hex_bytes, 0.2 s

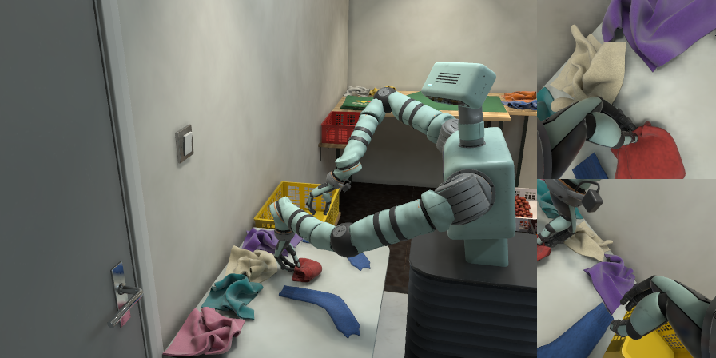R 152 765 1646, 0 100 0, -98 0 21, 27, tips 13 20 104, 18 59 105, 3 59 105. L 59 861 1447, 61 78 -13, 77 -62 -17, 0, tips 12 -34 105, 18 -46 105, 4 -47 105. Base. Camera 997, -1 36 93, 100 3 0

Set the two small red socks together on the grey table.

800800800800800800AAE8008008008008008008008008008007F97F3800800800C667F88B082080378081A8037BE812800800800
